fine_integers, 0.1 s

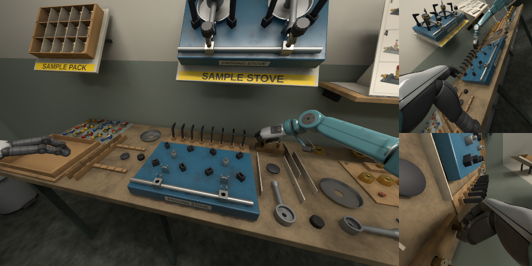R 737 -311 54, 56 -13 -82, 23 97 0, 12, tips 15 32 125, 21 60 126, 4 58 125. L 410 384 186, 18 -19 -96, -65 72 -26, 96, tips 16 36 106, 21 -130 107, 4 -130 108. Base. Head 0 33. Camera 213 0 436, 84 0 -54, 0 -100 0
73677,-31147,5404,2915,25151,-963,1157,1489,3218,12458,2104,5982,12570,420,5768,12535,41013,38435,18629,-10858,28158,-3747,9600,1552,3635,10605,2122,-12966,10702,394,-13024,10799,0,0,0,3,5708

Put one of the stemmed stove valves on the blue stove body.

73667,-31139,5417,2913,25158,-961,0,1487,3212,12460,2100,5815,12498,420,5407,12527,41015,38435,18626,-10860,28158,-3748,9600,1500,3635,10663,2112,-12942,10706,398,-13042,10775,0,0,0,-18,5722
